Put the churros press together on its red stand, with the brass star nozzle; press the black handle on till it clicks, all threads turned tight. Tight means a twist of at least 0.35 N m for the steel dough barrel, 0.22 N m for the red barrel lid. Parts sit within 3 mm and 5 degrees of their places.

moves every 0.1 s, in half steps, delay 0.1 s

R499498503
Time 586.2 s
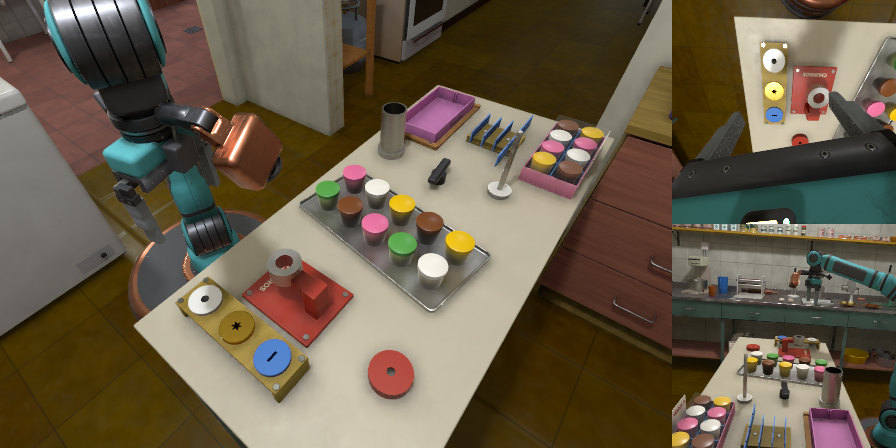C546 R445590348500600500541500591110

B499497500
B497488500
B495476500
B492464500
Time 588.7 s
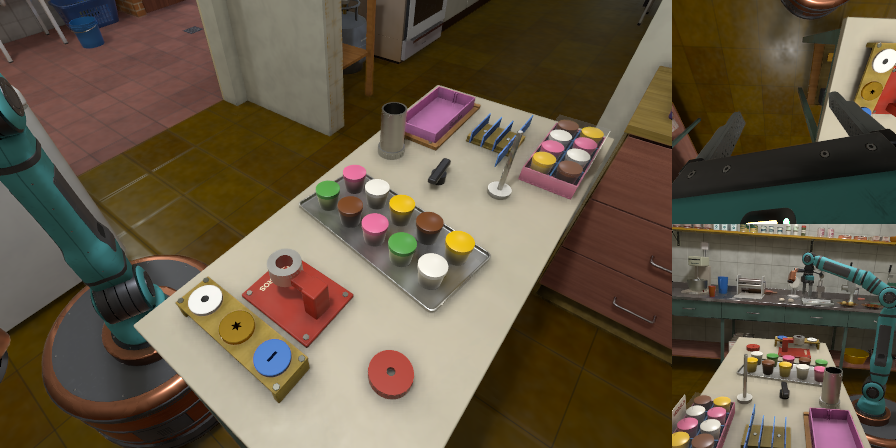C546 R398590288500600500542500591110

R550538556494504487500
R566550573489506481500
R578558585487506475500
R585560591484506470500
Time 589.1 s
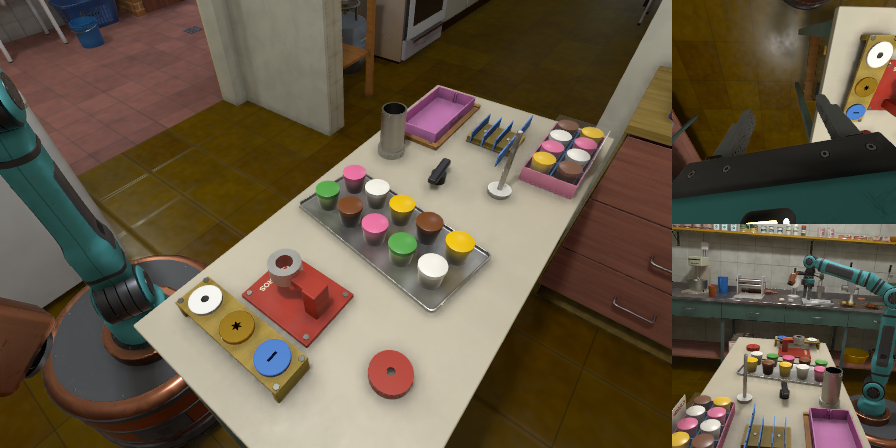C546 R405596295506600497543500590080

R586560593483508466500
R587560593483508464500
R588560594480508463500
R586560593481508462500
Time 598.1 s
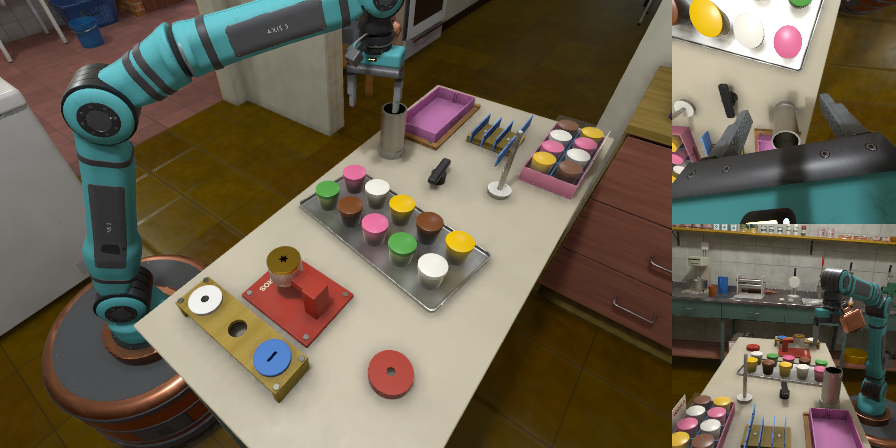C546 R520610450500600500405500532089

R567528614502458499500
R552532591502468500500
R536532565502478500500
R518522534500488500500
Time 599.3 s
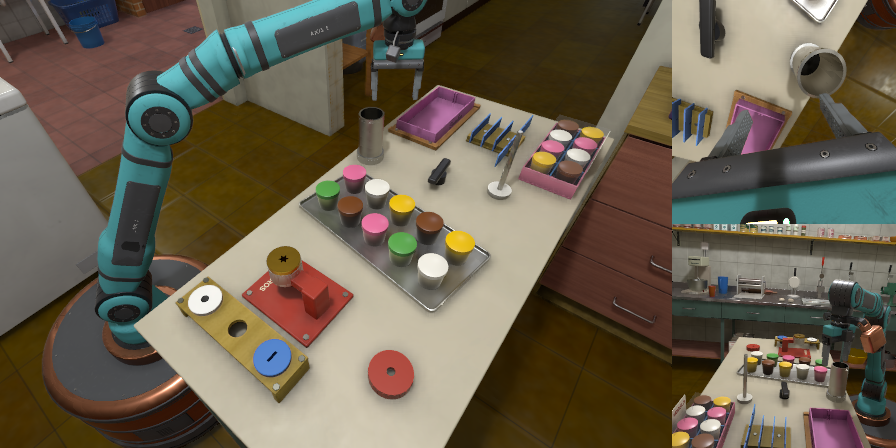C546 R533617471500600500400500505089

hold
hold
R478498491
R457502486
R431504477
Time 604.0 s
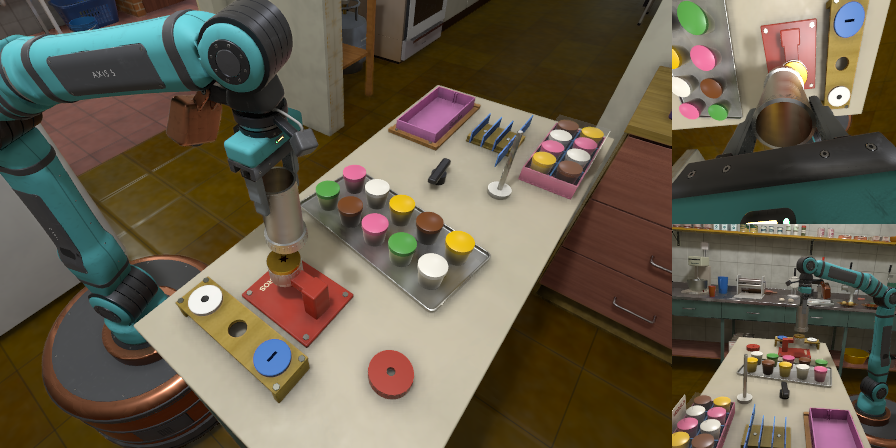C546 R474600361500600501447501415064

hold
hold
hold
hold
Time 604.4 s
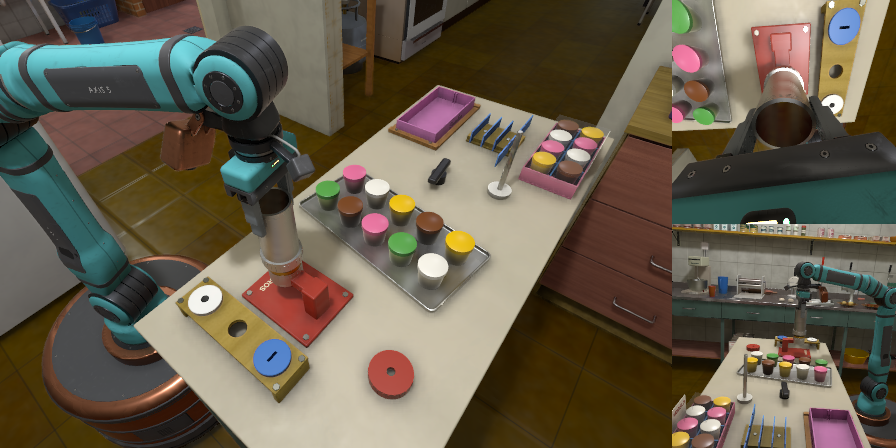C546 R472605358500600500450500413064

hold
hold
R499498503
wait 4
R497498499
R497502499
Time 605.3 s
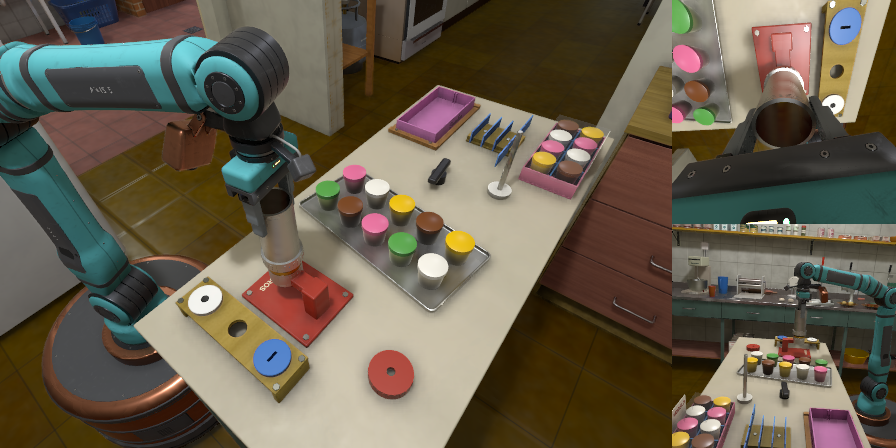C546 R473605358500600500450500413064

R497504499
R497508502
R497508502
R497510502
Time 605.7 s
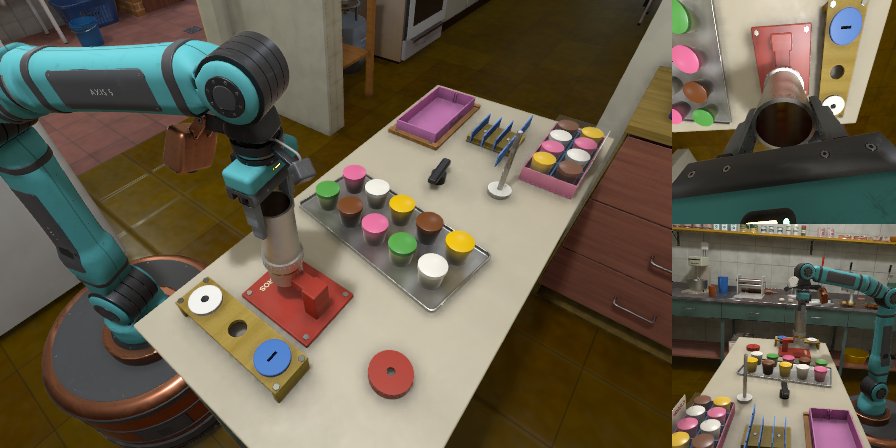C546 R472607358500600500450500413064

R498510501
R498510501
R498508501
R498508501502500499500
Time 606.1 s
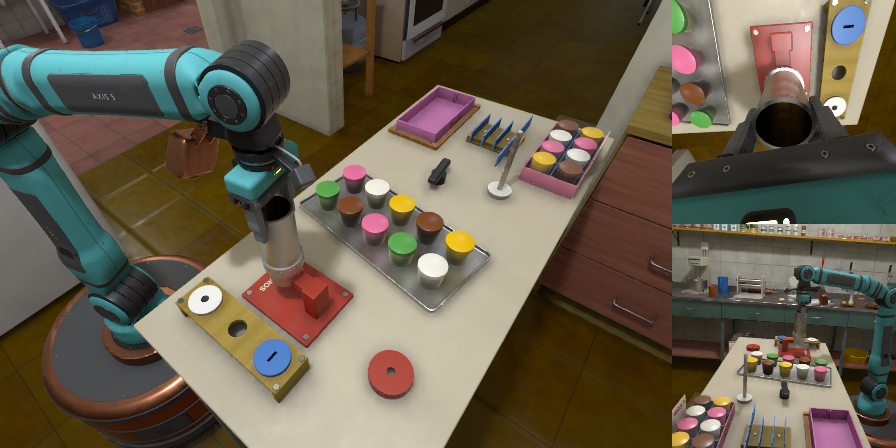C546 R472609358500600500450500413064

R498496501500500500500
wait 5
R499496498502528499500
R501498497502558499500
R502498499500594500500
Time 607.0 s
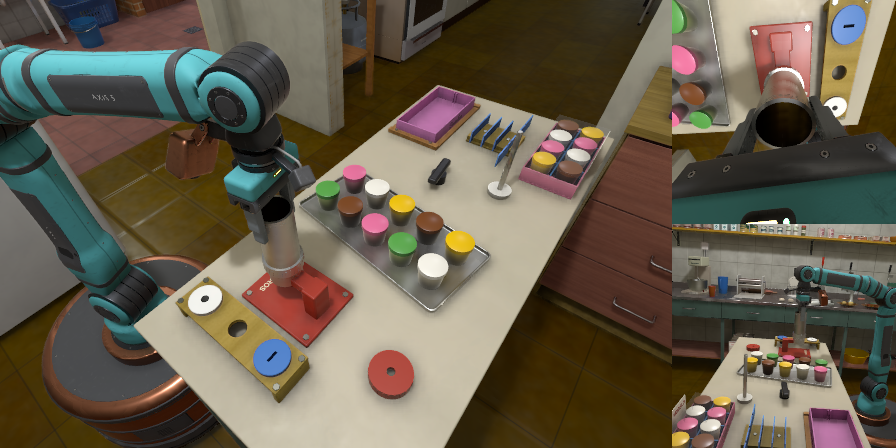C546 R472609358500600500448500415064

R503498500500616500500
R501498504500632500500
R499498504500638500500
R497498503500642500500
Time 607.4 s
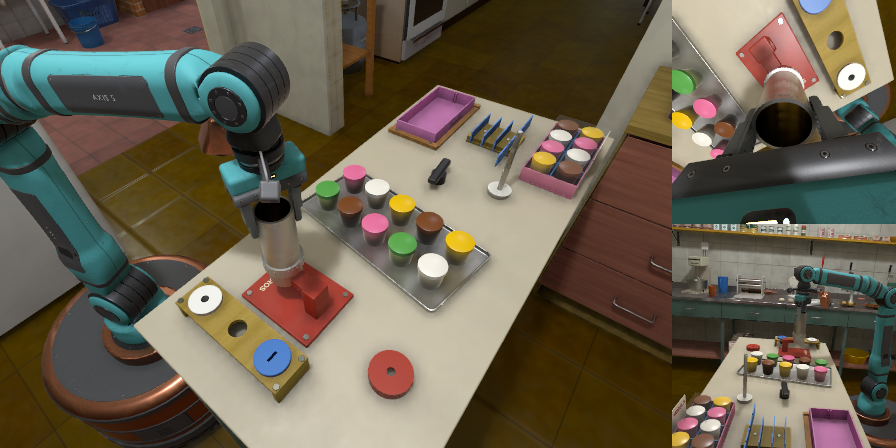C546 R472609358500600500408500461064

R494498501500642500500
R494500498500642500500
R495500497500642500500
R497502497500640500500
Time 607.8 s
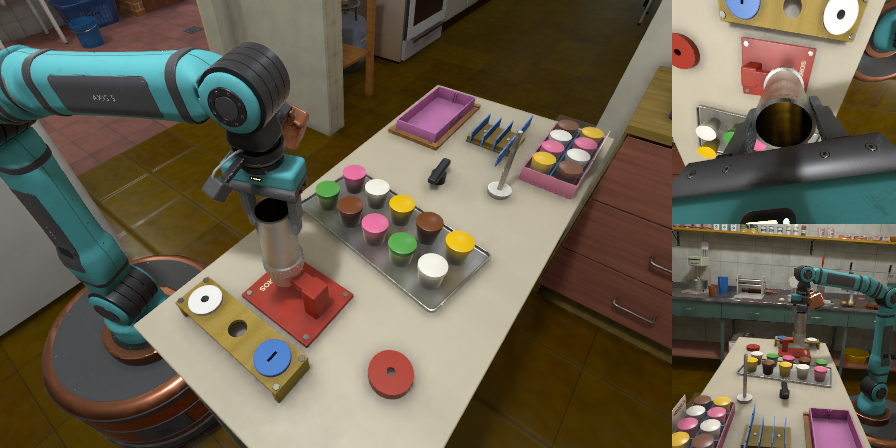C546 R472610358500600500409500541064

R497502500500638500500
R499502501500638500500
R497502501500640500500
R497502501500642500500
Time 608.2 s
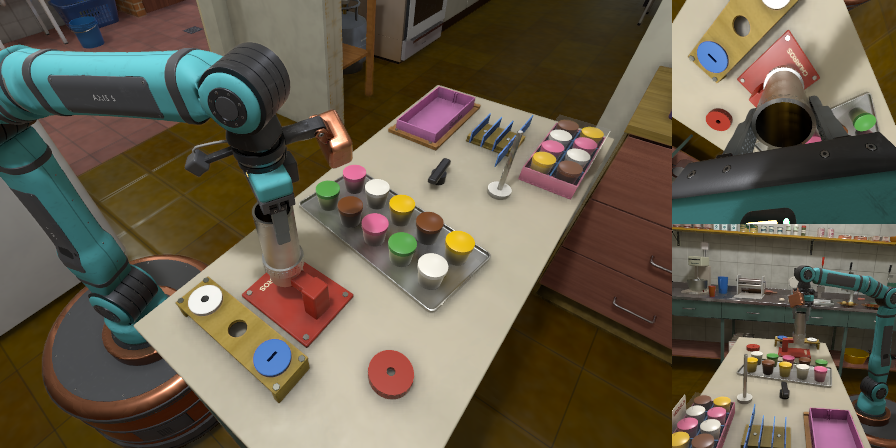C546 R472610358500600500468500595064

R498502500500642500500
R498502500500642500500
R498502501500642500500
R498502501500642500500
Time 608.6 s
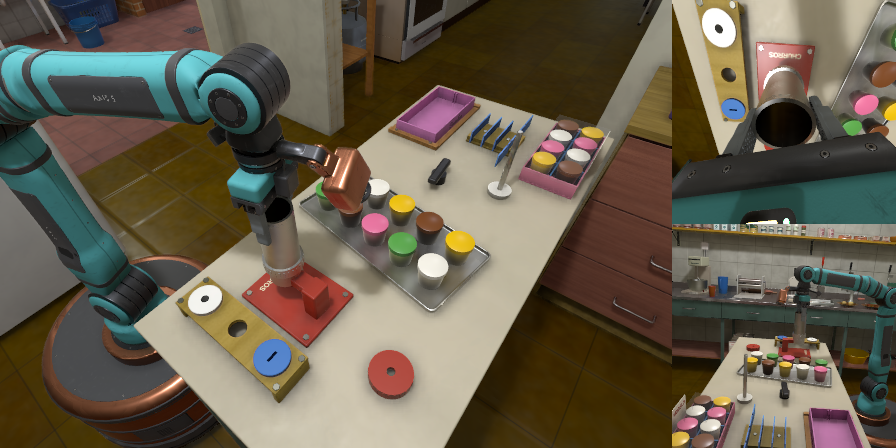C546 R472610358500600500548500588064

R497502500500642500500
R497502500500642500500
R497502501500642500500
R498502501500642500500
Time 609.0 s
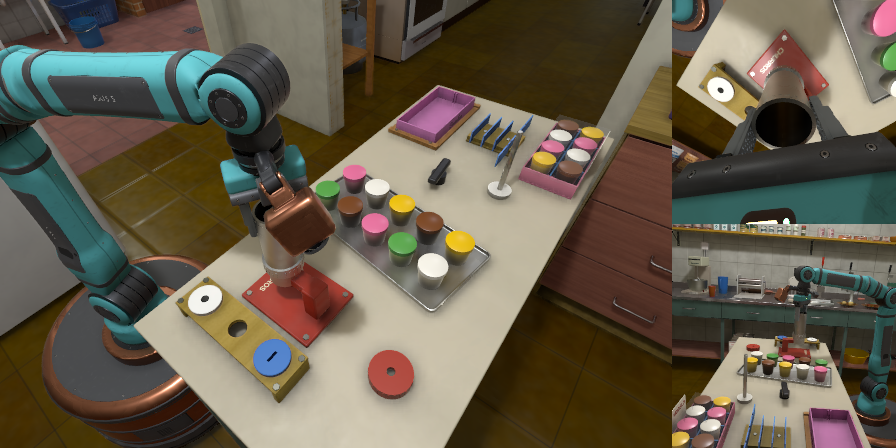C546 R472610358500600500597500523064

R498502502500642502500
R498502500500642502500
R498502501501642502500
R498502501501642502500
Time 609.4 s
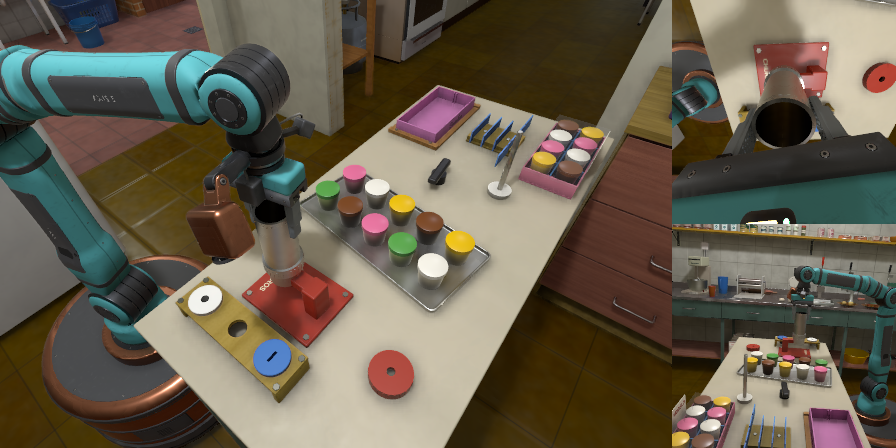C546 R472610358500600500583500444064

R499502501501642501500
R499502502502628501500
R497502501502608501500
R498502502502572500500
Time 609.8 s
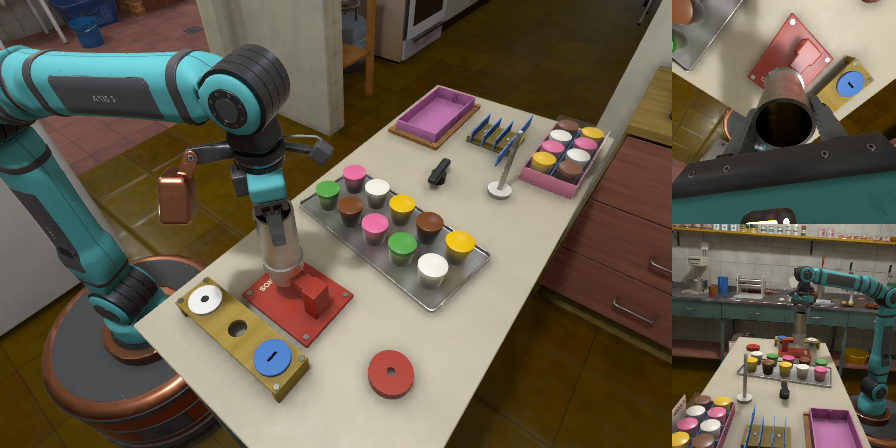C546 R472610358500600500515500401064

hold
hold
hold
hold
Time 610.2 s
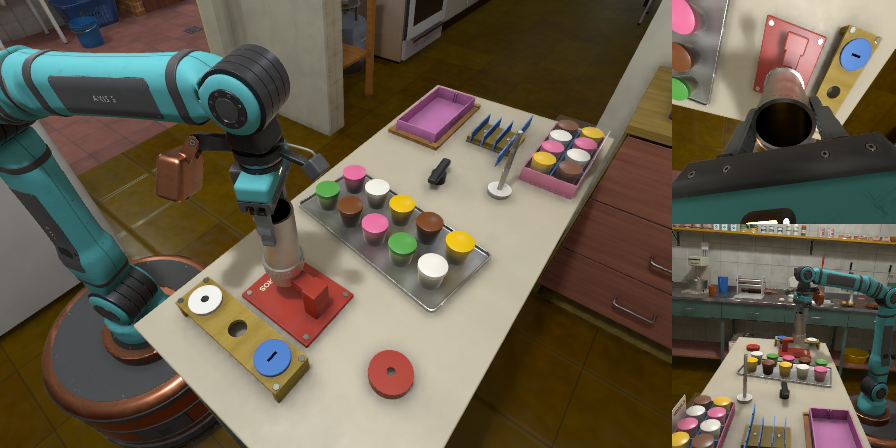C546 R472610358500600500484500401064

R498502500500472500512
R498500500500442500500
R498498500500404500500
R498494502502380500500
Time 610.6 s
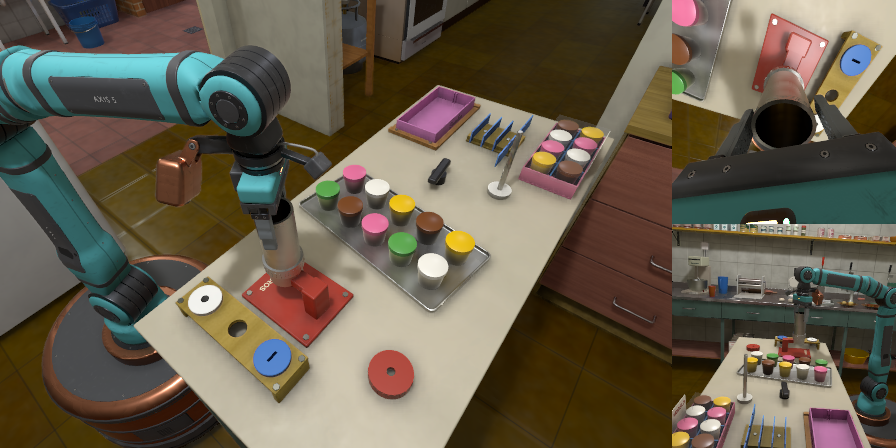C546 R472611358500600500497500400076

R498496502502364500500
R498498501500360500500
R497498501500358500500
R497498500498358499500
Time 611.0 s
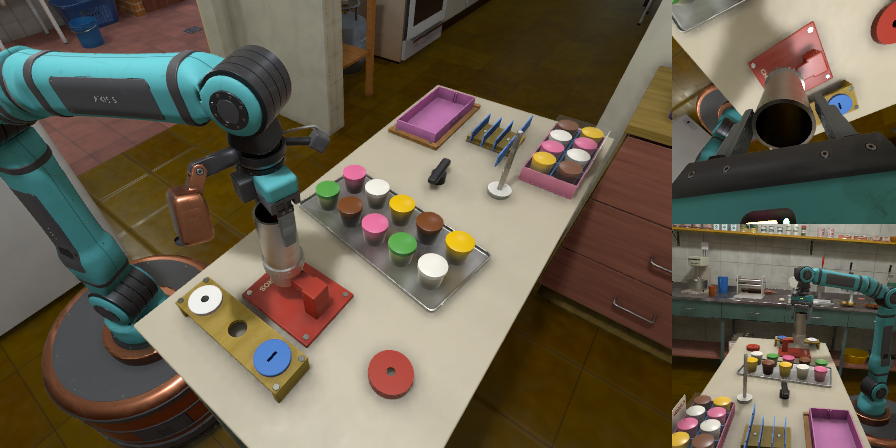C546 R472610358499600501565501424076

R498498501499358498500
R498498501499358498500
R498496500500358500500
R498498500500358500500
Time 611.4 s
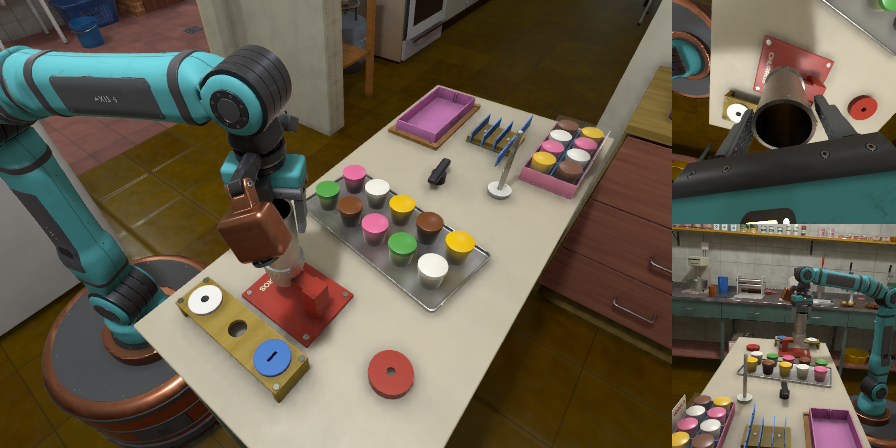C546 R472610358500600500600500497076

R498498500500358500500
R497498501501360498500
R497496501501360498500
R497498500501360499500
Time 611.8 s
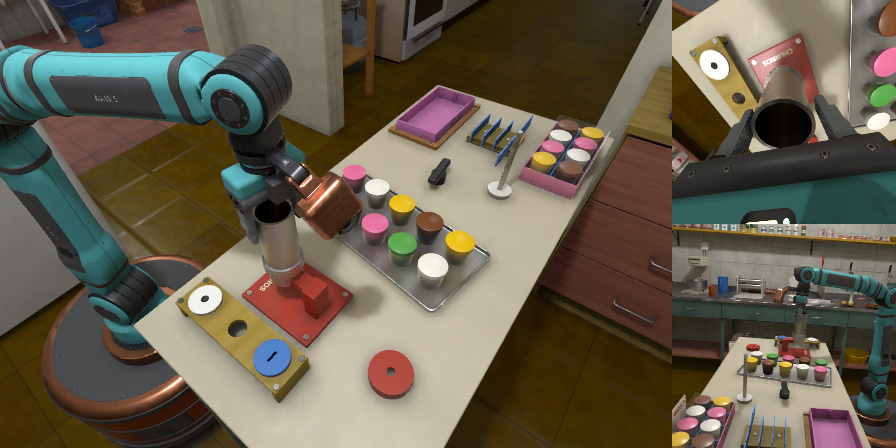C546 R472610358499600499569501572076

R497498499500358500500
R498498501500358500500
R498498500500358500500
R498498500502358500500
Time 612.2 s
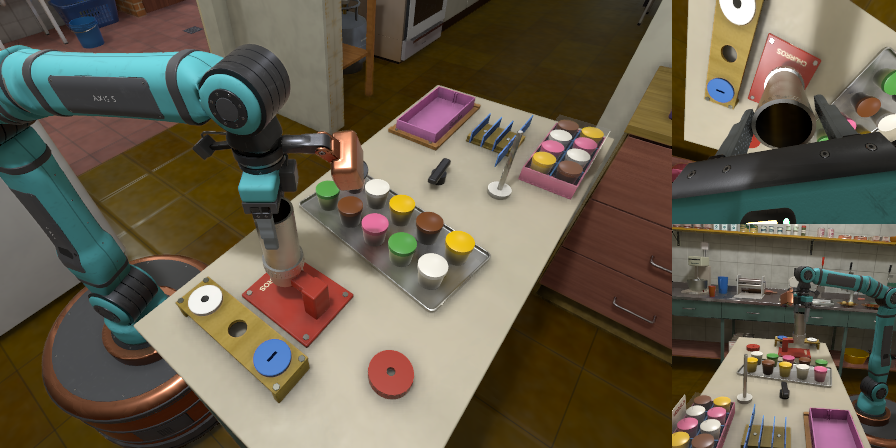C546 R472610358500600499493501600076

R498498499502358501500
R497498501502358501500
R499498502500358500500
R498498501500360500500
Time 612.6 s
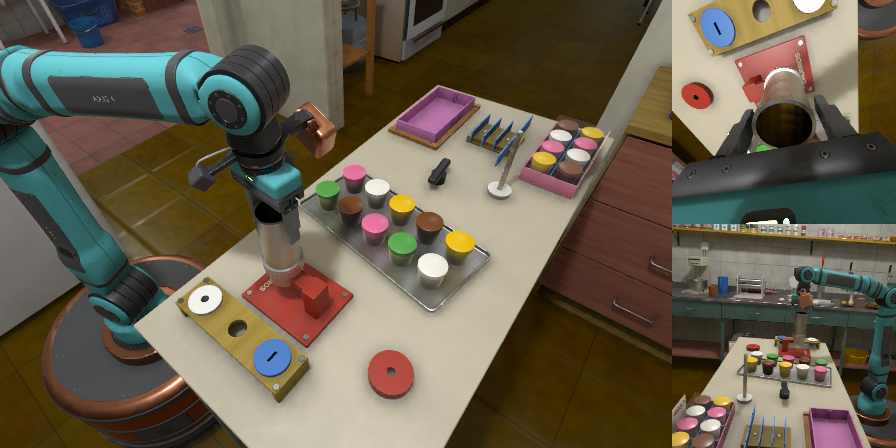C546 R472610358500600500421500562076

R498498501500360500500
R498498500500360500500
R498498500500358500500
R498498500500360500500
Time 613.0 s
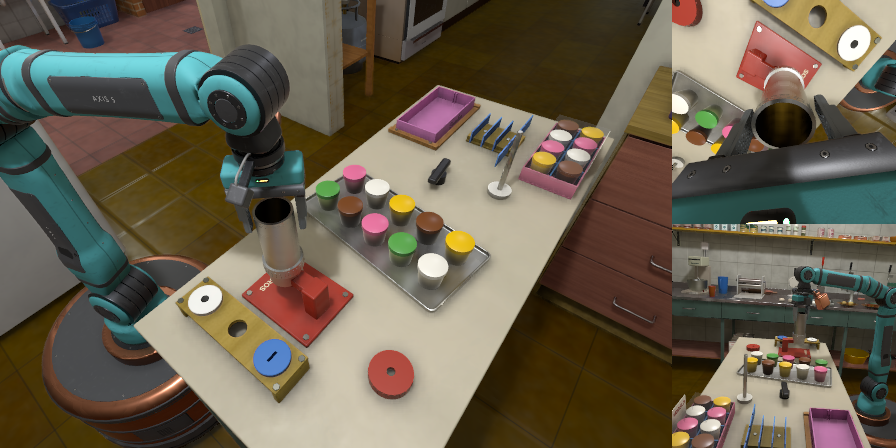C546 R472610358501600500401501484076

R497498501500376500500
R497498501499398502500
R499498501499436501500
hold
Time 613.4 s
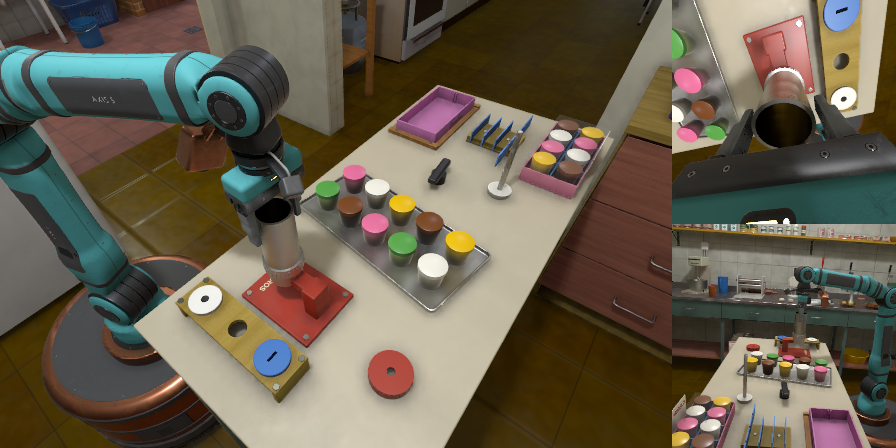C546 R472610358500600501439501421076

R498498501500492500500
hold
hold
hold
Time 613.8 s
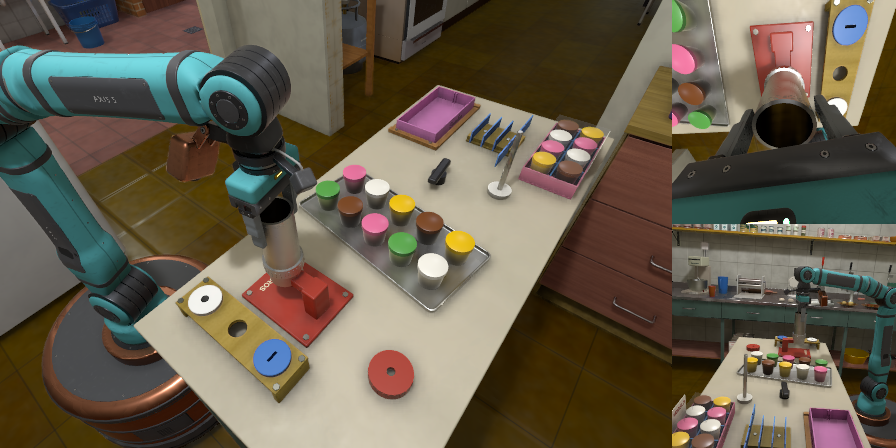C546 R472610358500600500450500413076

R498498501500500500485
hold
hold
hold
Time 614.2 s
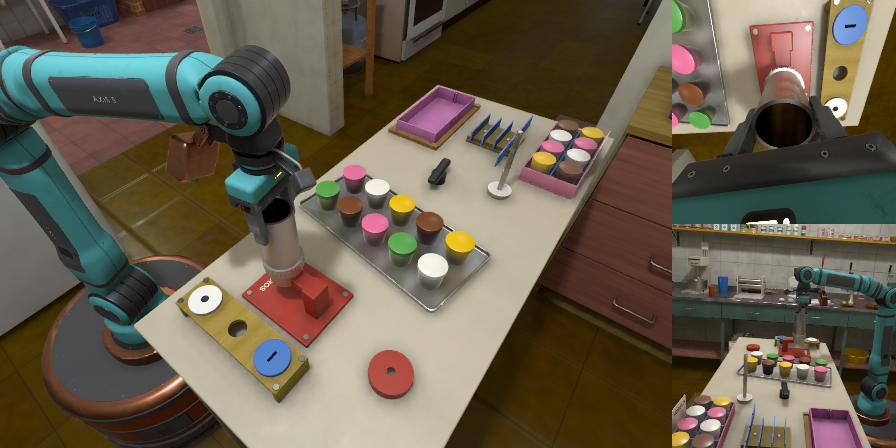C546 R472610358500600500450500413064

R498496501500516500500
R498498501500542500496
R498498501500578500500
R498498501500608500500
R499498501500628500500
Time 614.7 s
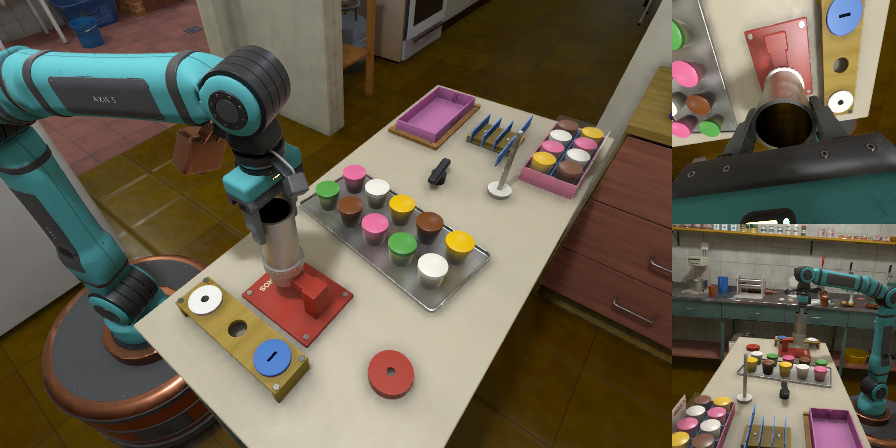C546 R472610358500600500434500425064

R497498500500638500500
R497498501500640500500
R498498499500642500500
R498498500500642500500
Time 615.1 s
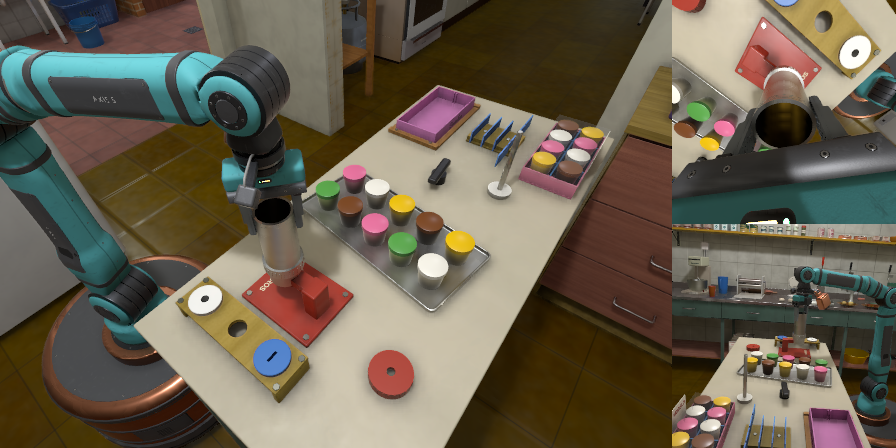C546 R472610358500600500400500493064

R498498500500642500500
R498498501500640500500
R498498501500640500500
R497498500500640500500
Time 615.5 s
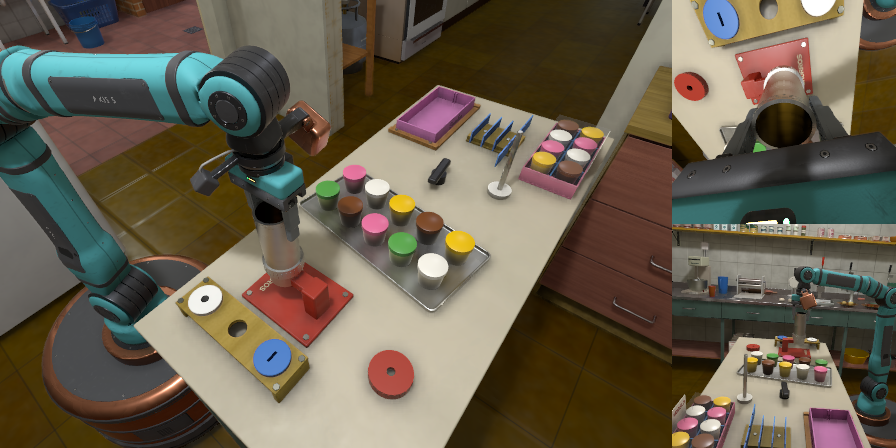C546 R472611358500600500428500569064

R497498501500642500500
R497498501500642500500
R498498500500642500500
R498498500500642500500
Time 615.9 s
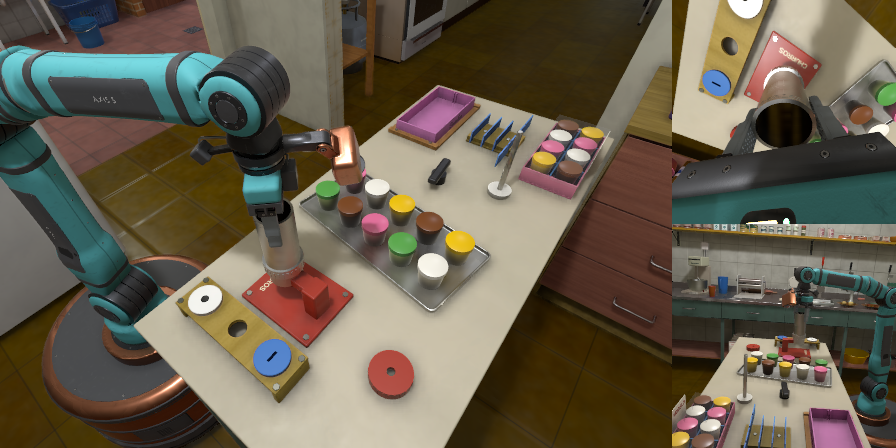C546 R472611358500600500503500600064

R498498500500642500500
R498498501500642500500
R498498501500640500500
R497498500500640500500
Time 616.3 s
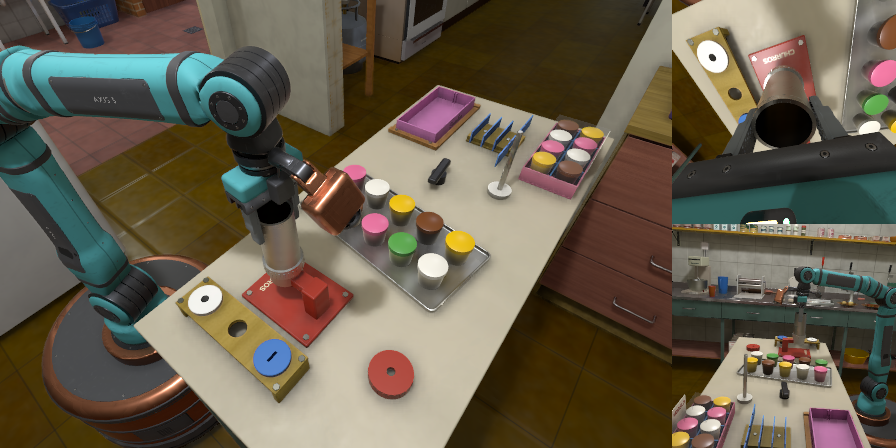C546 R472611358500600500576500565064

R497498501500640500500
R498498501500642500500
R498498502500642500500
R498498500500642500500
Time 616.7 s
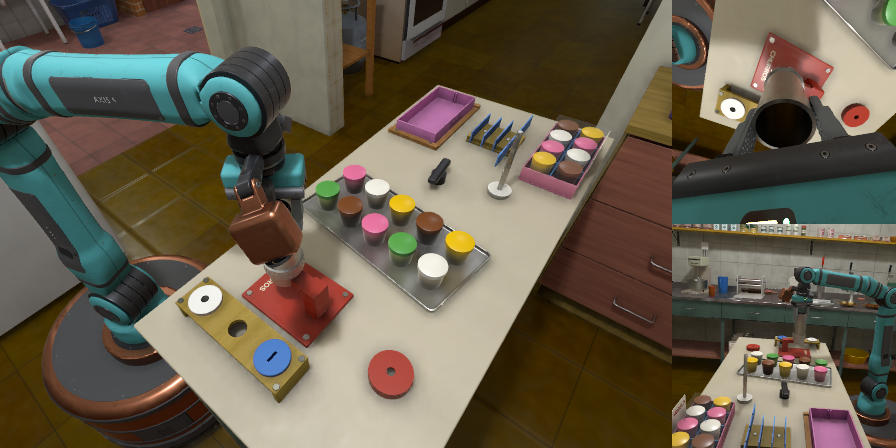C546 R472611358500600500599500488064

R498498501500642500500
R498498501500642500500
R499498501500640500500
R499498502500630500500
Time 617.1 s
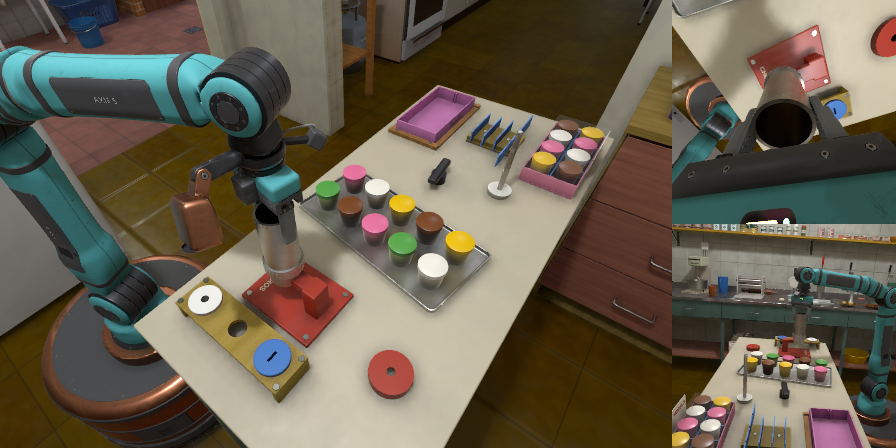C546 R472611358500600500557500418064

R497498501500614500500
R498498502500584500500
R498498500500548500500
hold
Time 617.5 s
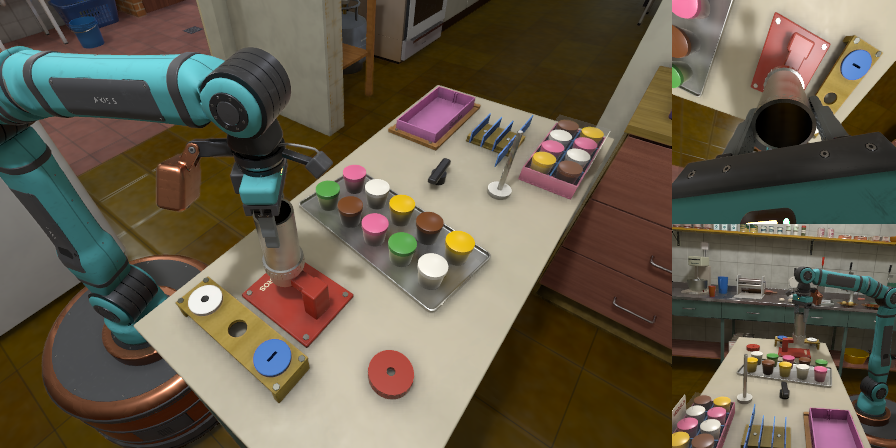C546 R472611358500600500491500400064

hold
hold
hold
R498496500500472500512
R498496500500440500500
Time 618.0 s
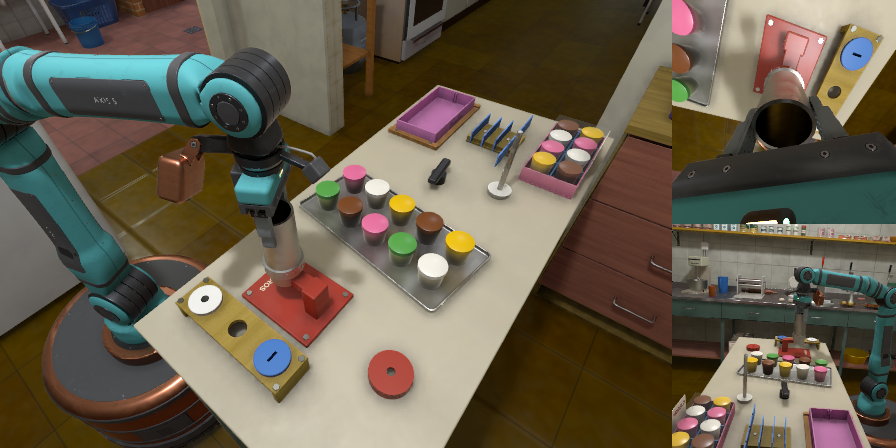C546 R472611358500600500483500401064

R498496500500402500500
R498498502500378500500
R498498502500364500500
R498498501500360500500
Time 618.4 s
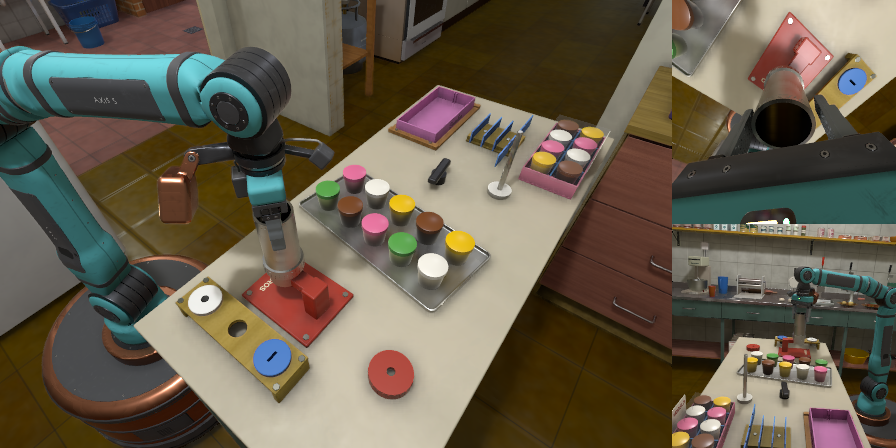C546 R472611358500600500529500404076

R497498501500358500500
R497498500500358500500
R498498501500358500500
R498498501499358498500
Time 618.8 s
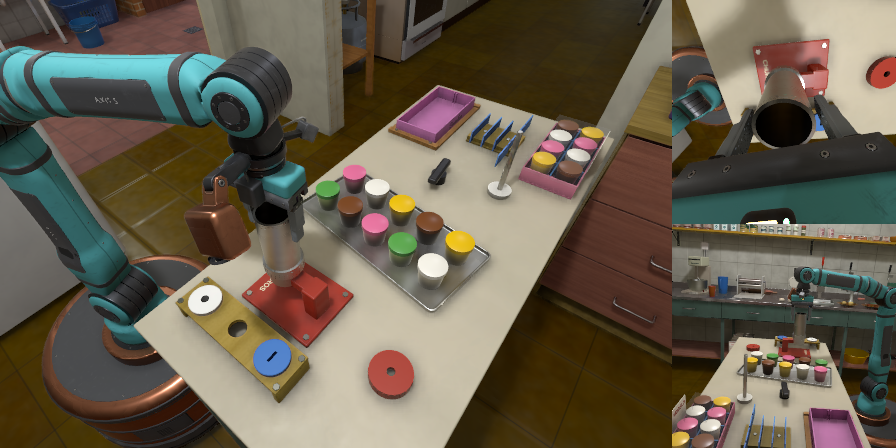C546 R472611358499600500590501457076

R498498500500358498500
R498498500500360498500
R498498500500360500500
R498498499500360500500
